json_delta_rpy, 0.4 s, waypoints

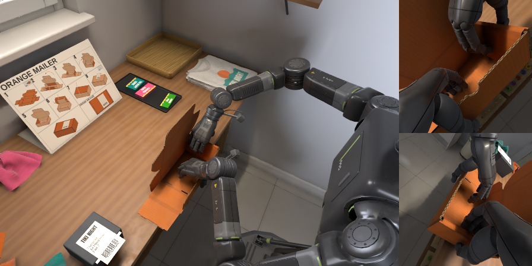R 504 -97 43, 6 -7 -100, 6 100 -6, 28, tips 15 25 123, 21 68 125, 4 68 125, -12 71 122, -28 67 110. L 470 35 16, 2 0 -100, -96 27 -2, 64, tips 15 -7 124, 22 -87 125, 4 -86 125, -12 -87 122, -26 -83 111. Base. Camera 272 552 856, 25 -64 -73, -88 -47 10

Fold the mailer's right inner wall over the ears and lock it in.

{"right": {"position": {"x": 1.3, "y": 0.3, "z": -4.1}, "rotation": {"roll": -9.9, "pitch": 0.3, "yaw": -0.6}, "grip": 0.09, "thumb": {"thumb_x": 0.0, "thumb_y": 6.4, "thumb_z": -0.8}, "index": {"index_x": 0.0, "index_y": -4.4, "index_z": 0.0}, "middle": {"middle_x": 0.0, "middle_y": -3.9, "middle_z": 0.0}, "ring": {"ring_x": 0.0, "ring_y": -1.3, "ring_z": 0.0}, "little": {"little_x": 0.0, "little_y": -2.9, "little_z": 0.0}}, "left": {"position": {"x": -2.0, "y": 0.7, "z": -9.4}, "rotation": {"roll": 0.3, "pitch": 1.9, "yaw": -0.1}, "grip": 0.71, "thumb": {"thumb_x": -0.1, "thumb_y": -0.4, "thumb_z": 0.0}, "index": {"index_x": -1.0, "index_y": 0.0, "index_z": 0.0}, "middle": {"middle_x": 0.0, "middle_y": -7.9, "middle_z": 2.0}, "ring": {"ring_x": 0.0, "ring_y": -0.2, "ring_z": 0.0}, "little": {"little_x": -0.7, "little_y": -3.5, "little_z": -1.1}}, "base": {"forward": -0.1, "left": 0.0, "turn_left": 0.0}}
